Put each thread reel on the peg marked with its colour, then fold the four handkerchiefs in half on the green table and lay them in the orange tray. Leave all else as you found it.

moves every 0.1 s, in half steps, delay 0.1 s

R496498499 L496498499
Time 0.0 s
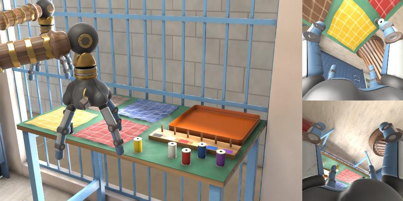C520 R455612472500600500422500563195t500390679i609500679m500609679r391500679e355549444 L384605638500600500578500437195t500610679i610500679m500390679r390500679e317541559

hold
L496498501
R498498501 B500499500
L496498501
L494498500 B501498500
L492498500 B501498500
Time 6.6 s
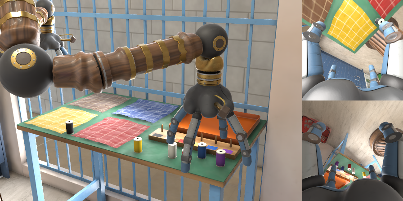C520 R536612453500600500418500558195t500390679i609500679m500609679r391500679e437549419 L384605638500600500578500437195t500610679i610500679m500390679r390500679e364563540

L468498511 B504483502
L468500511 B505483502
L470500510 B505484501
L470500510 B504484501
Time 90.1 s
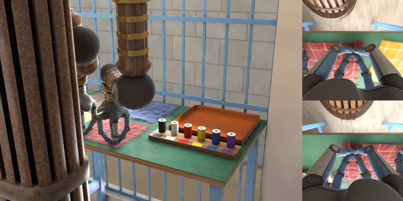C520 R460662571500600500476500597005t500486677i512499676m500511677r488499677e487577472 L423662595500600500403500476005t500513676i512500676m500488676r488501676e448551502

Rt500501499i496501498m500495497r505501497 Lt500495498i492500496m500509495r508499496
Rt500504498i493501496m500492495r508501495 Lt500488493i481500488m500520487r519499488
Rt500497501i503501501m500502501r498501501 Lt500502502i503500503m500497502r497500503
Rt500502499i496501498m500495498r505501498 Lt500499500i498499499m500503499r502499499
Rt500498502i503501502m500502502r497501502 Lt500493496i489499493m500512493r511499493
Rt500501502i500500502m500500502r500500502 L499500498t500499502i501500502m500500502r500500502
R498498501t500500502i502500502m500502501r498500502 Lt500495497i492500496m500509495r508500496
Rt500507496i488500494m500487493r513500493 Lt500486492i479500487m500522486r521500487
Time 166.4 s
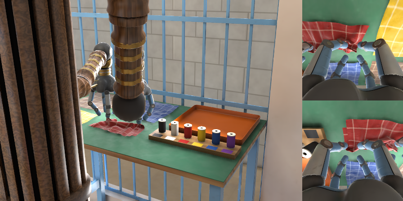C520 R482652609500600500476500597050t500465679i534500679m500535679r465500679e480599506 L446652628500600500403500476050t500535679i534500679m500465679r465500679e420599529

R505522503 L504522501
R502522499 L501524498
R499520498 L499520498
R499516498 L499516498
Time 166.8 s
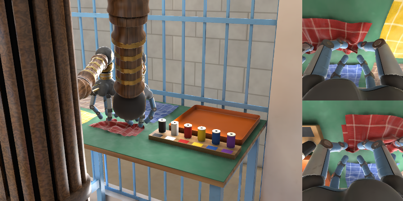C520 R483658610500600500476500597050t500465679i534500679m500535679r465500679e481599506 L447658629500600500403500476050t500535679i534500679m500465679r465500679e419599529

R499512498 L498512499
R499508498 L499508498m501500500
R499504498 L499504498
hold
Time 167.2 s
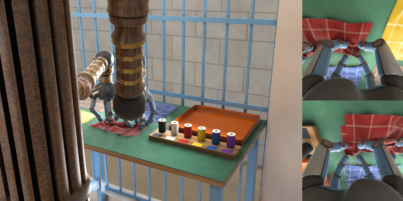C520 R483660610500600500476500597050t500465679i534500679m500535679r465500679e481599506 L447660629500600500403500476050t500535679i534500679m500465679r465500679e419599529

hold
hold
Rt500505500i495500500m500495500r505500500 Lt500495500i495500500m500504500r505500500
hold
Rt500505500i495500500m500495500r505500500 Lt500495500i495500500m500504500r505500500
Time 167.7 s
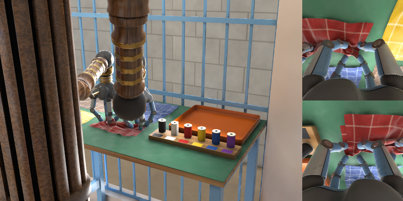C520 R483660610500600500476500597043t500469679i531500679m500532679r469500679e481599506 L447660629500600500403500476044t500531679i531500679m500468679r469500679e419599529

Rt500505500i495500500m500494500r505500500 Lt500495500i494500500m500505500r506500500
Rt500505500i495500500m500495500r505500500 Lt500495500i495500500r505500500
Rt500505500i495500500m500494500r505500500 Lt500495500i494500500m500505500r506500500
Rt500505500i494500500m500494500r506500500 Lt500495500i494500500m500505500r506500500
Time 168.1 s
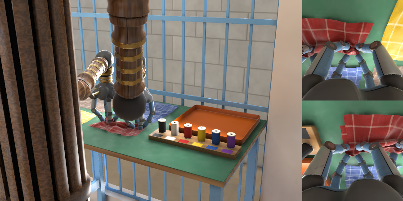C520 R483660610500600500476500597030t500476679i525500679m500525679r475500679e481599506 L447660629500600500403500476031t500524679i524500679m500473679r475500679e419599529

Rt500505500i494500500m500494500r506500500 Lt500495500i494500500m500505500r506500500
Rt500505500i494500500m500494500r506500500 Lt500495500i494500500m500505500r506500500
Rt500505500i494500499m500493499r506500499 Lt500495500i494500499m500505500r506500499
Rt500505500i494500499m500493499r506500499 Lt500495500i493500499m500506500r506500499
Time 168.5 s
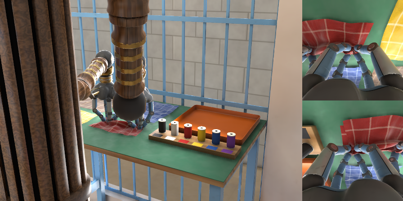C520 R483660610500600500476500597019t500481679i519500679m500519680r481500679e481599506 L447660629500600500403500476022t500519679i519500680m500478679r481500679e419599529

Rt500505500i494500500m500493500r506500500 Lt500495500i494500500m500506500r506500500
Rt500505500i495500500m500494500r505500500 Lt500494499i494500499m500507499r506500499
Rt500506500i494500500m500493499r506500500 Lt500493499i493500499m500508499r508500499
Rt500507499i493500499m500491498r507500499 Lt500495499i492500498m500504498r509500498
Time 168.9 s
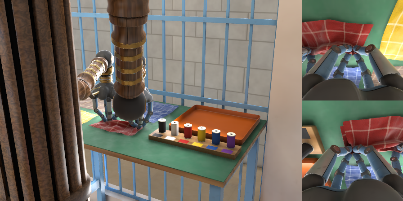C520 R483660610500600500476500597009t500486681i514500680m500515681r485500680e481599506 L447660629500600500403500476015t500515681i515499681m500480681r483500682e419599529

Rt500507499i493500499m500493498r508500499 Lt500498499r504500498
Rt500505497i495499497m500493496r506500497 Li490501500
Rt500515492i481499489m500478488r520500489 Lt500492496i490501495m501510495r514500493
Rt500524485i468499479m500465477r533500478 Lt500483491i477501484m501524487r528500484
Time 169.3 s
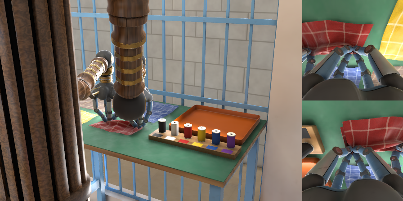C520 R483660610500600500476500597007t500488681i512501680m500514682r486500681e481599506 L447660629500600500403500476013t500514680i512499682m499481680r484500681e419599529

Rt500530480i460499470m500457468r541500469 Lt500475484i465501471m501535476r539500473
Lt500473482i461501468m500538473r541501470
Li462501470
Lt500475483
hold
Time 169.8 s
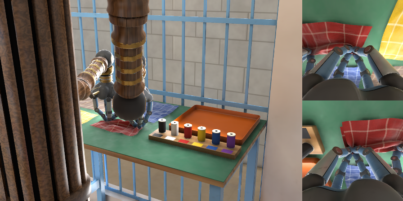C520 R483660610500600500476500597006t500488680i512501680m500513681r487500681e481599506 L447660629500600500403500476008t500511678i511500680m501484679r488499679e419599529

hold
hold
hold
hold
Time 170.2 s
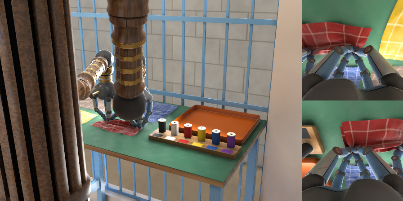C520 R483660610500600500476500597006t500488680i512501680m500513681r487500681e481599506 L447660629500600500403500476005t500511678i511503680m503486678r488499679e419599529

R499500496 L499500498
R499496496 L499496498
R499492498 L499492498m497534475
R499488498 L499488498
R501480498 L499480498r537502472
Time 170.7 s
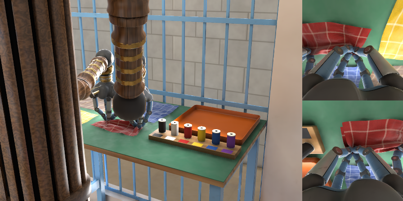C520 R483659610500600500476500597005t500488680i512501680m500513681r487500681e481599506 L447659629500600500403500476005t500510678i511503680m503486678r489498679e419599529

R501474498502498499500 L499474498502500499500
R500468500 L502470499
R500466500504500499500 L502468499501500498500e513496503
R502464501503500497500 L501462502503500497500e513496501
